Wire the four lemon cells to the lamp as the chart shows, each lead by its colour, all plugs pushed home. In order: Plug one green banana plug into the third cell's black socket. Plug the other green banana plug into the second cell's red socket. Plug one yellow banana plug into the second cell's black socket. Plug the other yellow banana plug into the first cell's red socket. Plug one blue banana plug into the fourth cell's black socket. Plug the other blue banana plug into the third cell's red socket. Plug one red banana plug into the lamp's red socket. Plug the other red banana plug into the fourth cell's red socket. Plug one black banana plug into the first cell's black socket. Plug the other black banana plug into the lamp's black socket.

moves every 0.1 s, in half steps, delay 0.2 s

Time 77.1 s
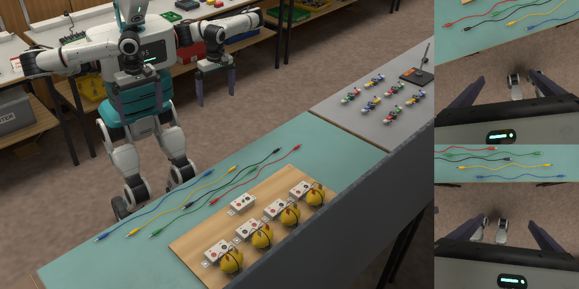C539 R430693533500600500415500447128e356639528 L494707578500600500415500447128e532651641

hold
B505500496
B518500487
B533499476
R501504494 B545499467
L500502496 B551498462
B549498463
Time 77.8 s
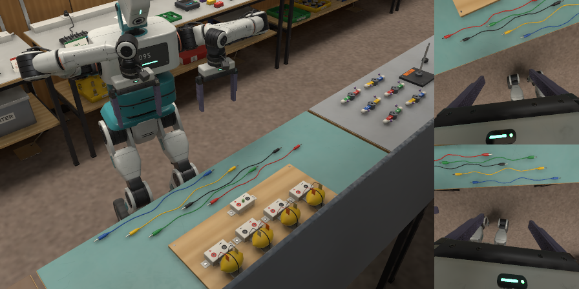C539 R429693517500600500411500454128e355639520 L496707557500600500411500454128e538651622

B541499470
B527500480
B511500492
B508500506
B519500521
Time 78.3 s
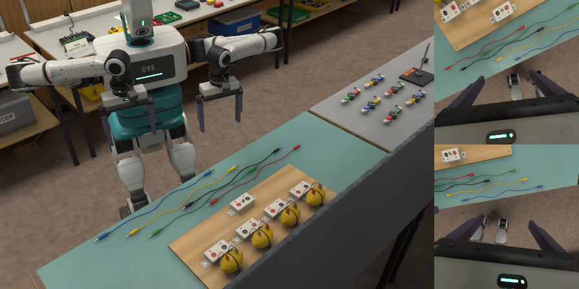C539 R427693501500600500408500461128e353639509 L497707535500600500408500461128e545651592

L503502497 B535501534
R507504494 L506504496 B547502544
B555502550
B557502552
B555502550
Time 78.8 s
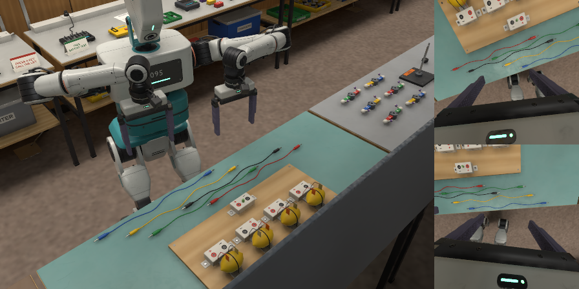C539 R450693486500600500414500449128e376639483 L516707529500600500414500449128e555651592

B549502545
B539502536
B525501524
B510500510
R494498501 L496498502
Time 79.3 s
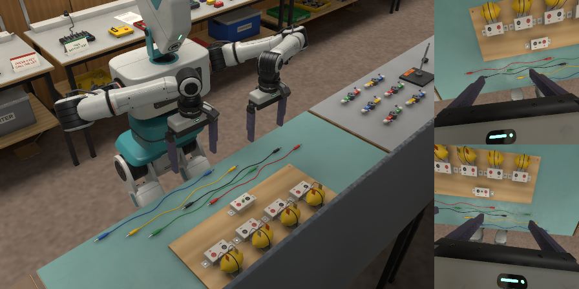C539 R481693471500600500423500437128e408639457 L539707523499600500423500436128e568651592

hold
hold
hold
hold
hold
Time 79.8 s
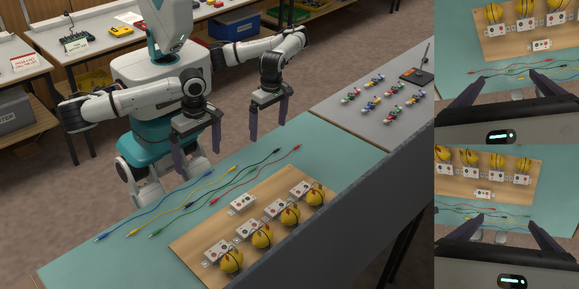C539 R481693471500600500423500436128e408639457 L538707524500600500423500436128e568651592

E502506
E506523
E511541
E512546
E509533
hold
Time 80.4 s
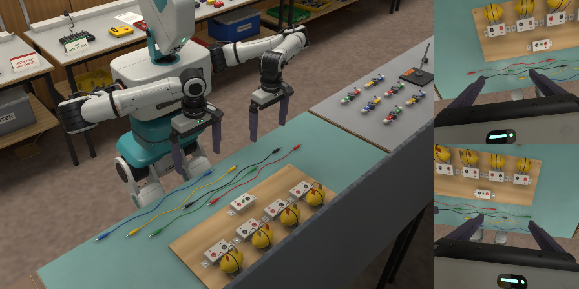C539 R481693471500600500423500436128e408639456 L539707524500600500423500436128e568651592

hold
hold
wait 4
L496502499500498503500
L486504498498496509500
L471504496497492516500
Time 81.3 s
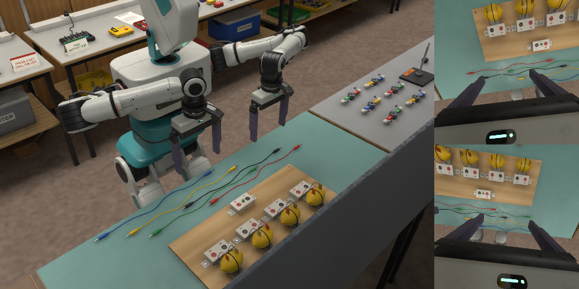C539 R481693471500600500423500436128e408639456 L538707524500600500423500436128e568651592

L456506496496486523500
L441504491497480531500e505510512
L430498489497474540500e505512515
L420488486498468548500e507520519
L411478484500462555500e507524522
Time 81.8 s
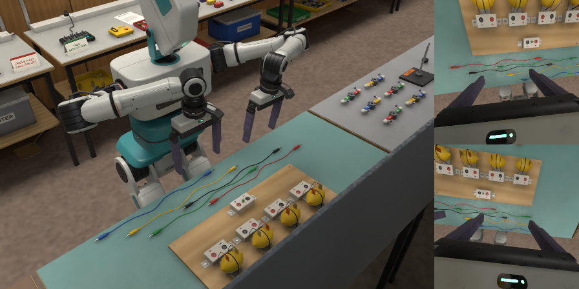C539 R481693471500600500423500436128e408639456 L527708522478598495435482426128e569654594

L409462479504456562500e507526525
L413442472508450570500e506528527
L422422464514444578500e507534532
L439406458522440585500e505534534
L464392447528438590500e504534535
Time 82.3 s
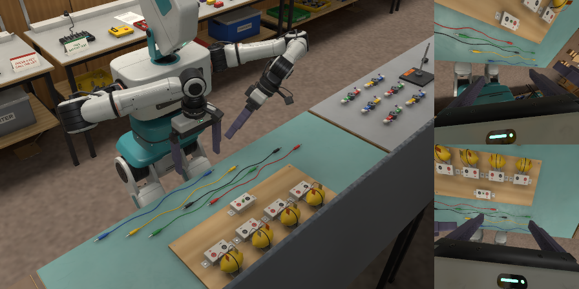C539 R481693471500600500423500436128e408639456 L503697516433571479489462408128e571662601

L496386438535436597500e501530538
L533386431543436603500
L573396428547436607500
L611414430549436611500
L647440434552436614500
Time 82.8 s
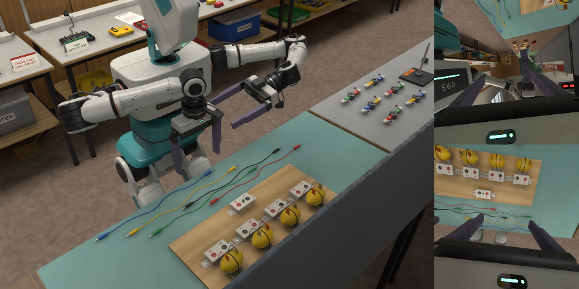C539 R481693471500600500423500436128e408639456 L504665498421507439560529425128e571670612

L675474445552436617500
L695510465549436617500
L702544490548436616500
L698572519543438612500
L683596545540438606500
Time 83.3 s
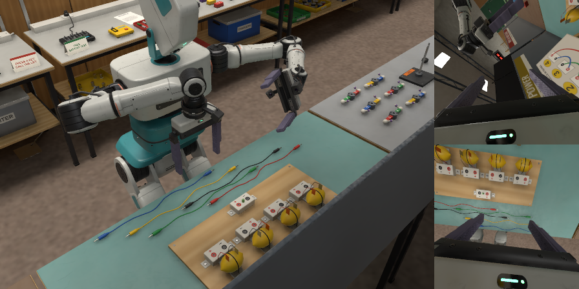C539 R481693471500600500423500436128e408639456 L552661486480488403507599487128e568675626

L662610569538438599500
L634616590535440594500
L605618605532442586500
L575614612529446576500
L546602614528450569500
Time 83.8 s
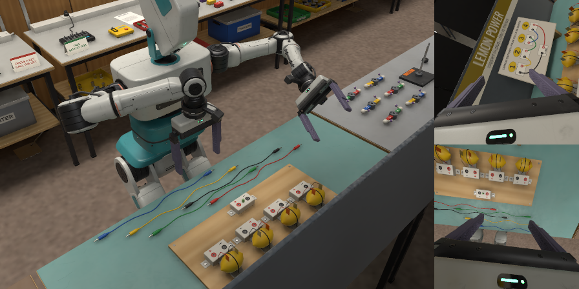C539 R481693471500600500423500436128e408639456 L593691506530529409425566496128e561675642

L525590612527454563500
L506578606525458556500
Re500500500 L492566594522464548500e479484527
L485552582519470543500
L480544575518474537500
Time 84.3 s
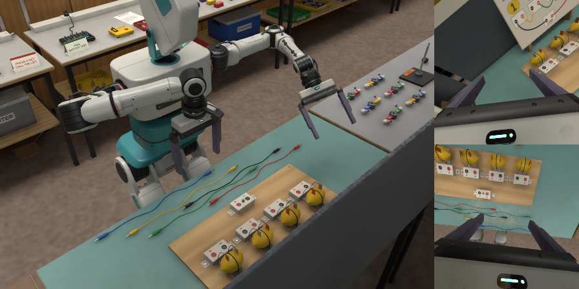C539 R481693471500600500423500436128e408639456 L599713534536565433407522471128e554673652

L481528558513480527500
L483520541510484519500
L489514528508490512500
L495506515505496507500
L499502504
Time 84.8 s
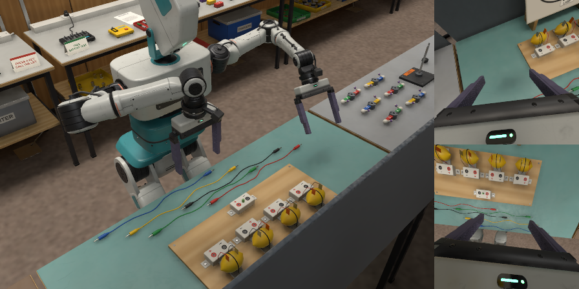C539 R481693471500600500423500436128e408639456 L594723550528581449411501454128e551670656

hold
hold
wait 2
R500502503501502498500
R505502507504506498500
R506504511507510498500
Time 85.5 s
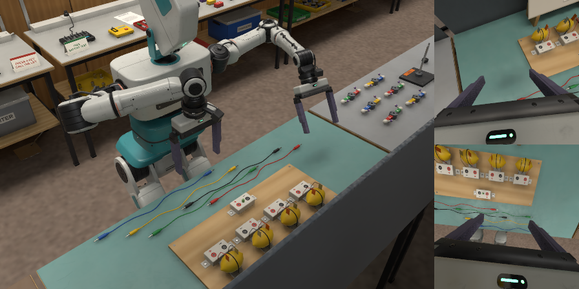C539 R481693471501600500422501437128e408639456 L593723551527583450412500453128e551670655

R511506518510514498500e499498502
R512508523511518496500e499496502
R515506529515522495500e497498500
R519508533520528496500e496500499
R522508535522532496500e497500500
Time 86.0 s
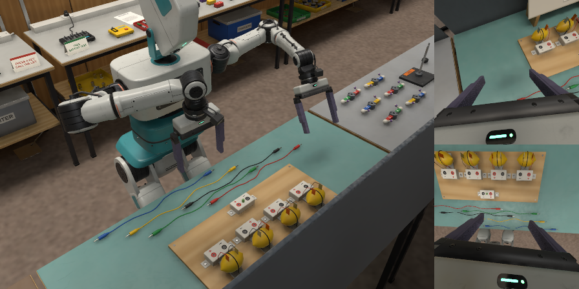C539 R483695476503600508415507448128e408639456 L593723551527582450412500453128e551670655

R526504541527538497500e496502499
R530502545531544498500e496502499
R534500546534548498500e496502499
R537494546537552500500e494502498
R541488544540556503500e494502498
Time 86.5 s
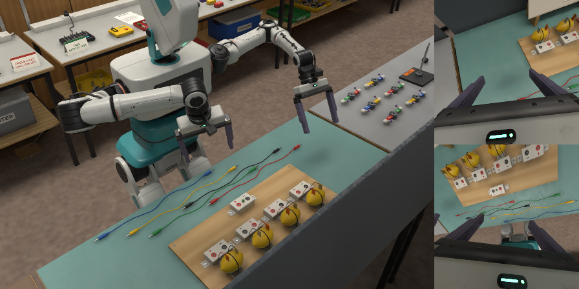C539 R492696488515593532402519491128e407639456 L593723551527583450412500453128e551670655

R547484541544562507500e496502499
R552480535550566509500e493502499
R557474526553570512500e493502499
R560470513558574516500e493502499
R565468501562576520500e491504498
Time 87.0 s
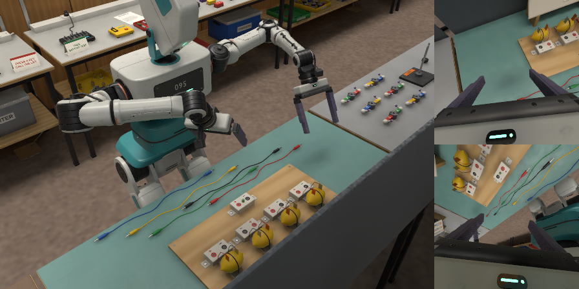C539 R504692498533578553412505548128e406639456 L593723551527583450412500453128e551670655

R567466487567580521500e491504498
R570464471573582523500e489502498
R571452461581582520500e487500499
R562438462580574511500e480496501
R547428467570562502500e476494503
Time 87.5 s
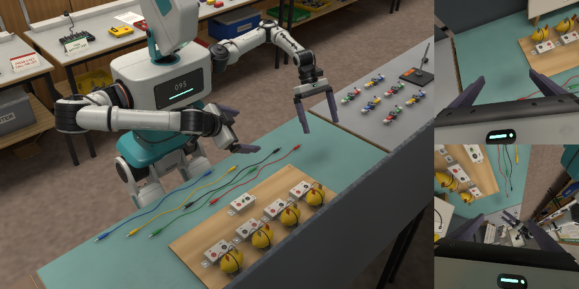C539 R522682495565550558472445579128e404639456 L593723551527583450412500453128e551670655

R533432465561554500500e472492505
R522448453558554503500e472492505
R513468440557556507500e472492505
R501490432558556513500e472494505
R488516431558556519500e475494507
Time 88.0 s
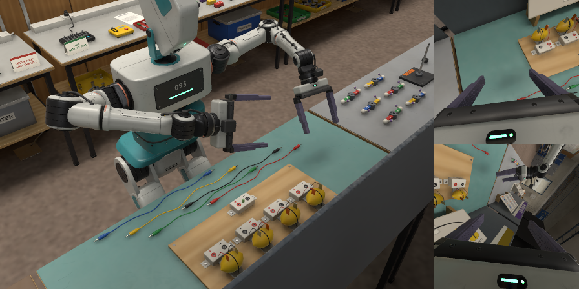C539 R533665481593522530514405526128e397636458 L593723551527583450412500453128e551670655

R475536434557554523500e473496506
R462560440554554529500e476496506
R442596442558560540500
R433620455546554545500e492492506
R433638461528548553500e519492503
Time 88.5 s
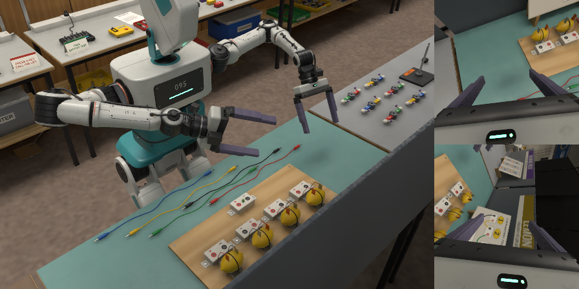C539 R526676465594535498533411468128e390635459 L593723551527583450412500453128e551670655

R429646465511540560500e541494499
R423638470500534561500e551494496
R412622476496528560500e555498498
R404604483494524559500e552502498
R399586489493522557500e554504499
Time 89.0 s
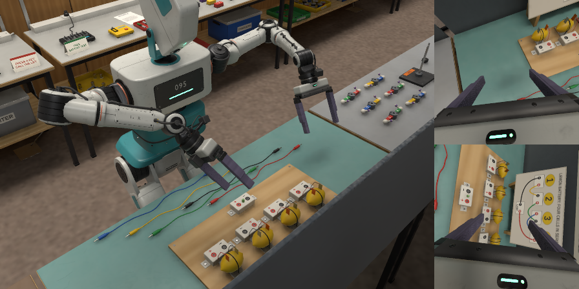C539 R506713455558577474551441437128e399634459 L593723551527583450412500453128e551670655

R396568495493520557500e554504499
R396552497491518556500e551506499
R401536501489514552500e548508502
R407522504489512549500e544508504
R414510505492510546500e540508503
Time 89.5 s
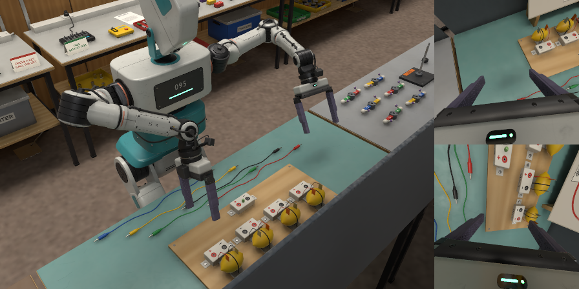C539 R477733453505592461563467430128e411636458 L593723551527583450412500453128e551670655

R423500507492508543500e538510502
R431494506490506539500e536510502
R439488506491506535500e531508503
R448486505494506532500e526508504
R458486506495504527500e523508504
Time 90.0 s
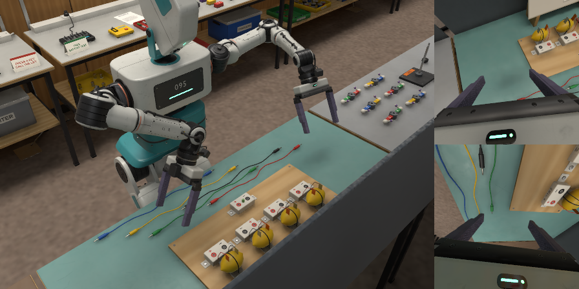C539 R453733455463581455566489426128e421638459 L593723551527583450412500453128e551670655

R466484505493502523500e521508503
R472486505494502519500e516506500
R479490503497500513500e511504502
R486492501498500509500e506500502
R493494502499500507500e504502501
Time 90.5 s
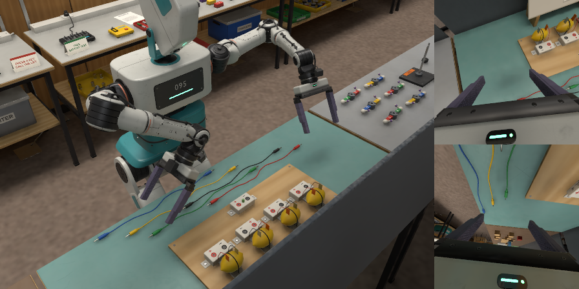C539 R444729456447570452566498425128e425640459 L593723551527583450412500453128e551670655

hold
hold
hold
R496518499497500503460 L500500500500500500460
R491540498495500506460 L500500500500500500460
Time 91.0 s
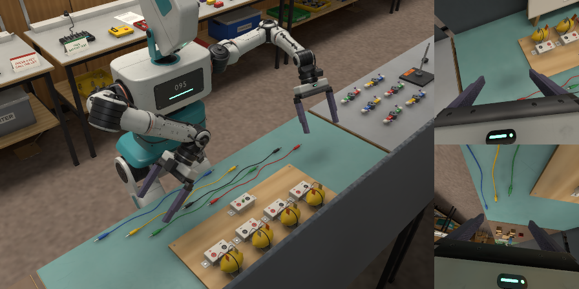C539 R443729457445568451566500425128e426640460 L593723551527583450412500453128e551670655

R493562499489500509460 L500500500500500500460
R497576500487500512500 L500500500500500500460
R500568500492500509500 L502500501500500500460
R500550500497500503460 L500500500500500500460
R500528500497500500460 L500498500500500500469
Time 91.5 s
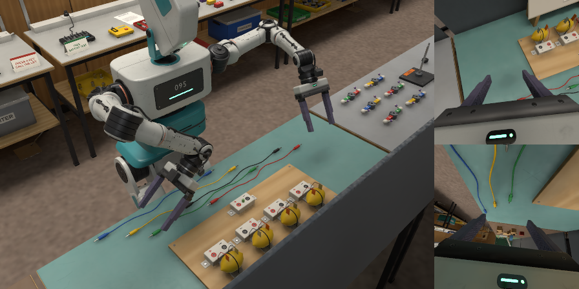C539 R442745456439558446566500425088e439654460 L594723551527583450412500453061e551670656

R500512500500500500463 L500500500
R500504500
R500502500
hold
hold
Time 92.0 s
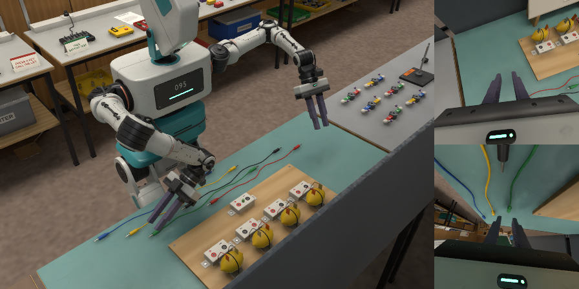C539 R442749456438558446566500425031e441657460 L593723551527583450412500453030e551670655

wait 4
R499500502
hold
hold
hold
R506510500
R508520499499498502500e518510507
